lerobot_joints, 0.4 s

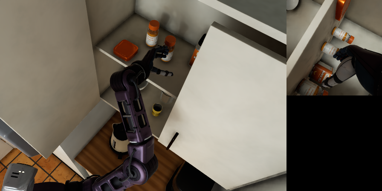R joints 0 141 32 72 77 -78 -30, 392 -481 1783, 2 -95 -31, 100 2 0, 69, tips 13 -1 105, 18 79 105, 3 81 105, -10 82 102, -23 82 89. Torso joints 927. Camera -51 -267 2359, 49 -17 -86, -17 -98 9
{"j1.pos": 0.5, "j2.pos": 140.9, "j3.pos": 31.6, "j4.pos": 71.7, "j5.pos": 77.0, "j6.pos": -77.6, "j7.pos": -29.7, "grip.pos": 86, "thumb_x.pos": 12.7, "thumb_y.pos": -1.2, "thumb_z.pos": 105.2, "index_x.pos": 17.6, "index_y.pos": 79.5, "index_z.pos": 105.4, "middle_x.pos": 3.2, "middle_y.pos": 81.1, "middle_z.pos": 105.1, "ring_x.pos": -10.4, "ring_y.pos": 82.0, "ring_z.pos": 102.0, "little_x.pos": -23.4, "little_y.pos": 81.9, "little_z.pos": 88.7, "t1.pos": 926.6}

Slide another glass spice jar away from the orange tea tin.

{"j1.pos": -1.9, "j2.pos": 142.4, "j3.pos": 23.0, "j4.pos": 61.4, "j5.pos": 72.7, "j6.pos": -78.1, "j7.pos": -29.0, "grip.pos": 70, "thumb_x.pos": 12.8, "thumb_y.pos": 9.2, "thumb_z.pos": 105.3, "index_x.pos": 17.8, "index_y.pos": 72.7, "index_z.pos": 105.7, "middle_x.pos": 3.3, "middle_y.pos": 77.4, "middle_z.pos": 105.1, "ring_x.pos": -10.4, "ring_y.pos": 80.0, "ring_z.pos": 102.0, "little_x.pos": -23.4, "little_y.pos": 81.4, "little_z.pos": 89.7, "t1.pos": 927.1}
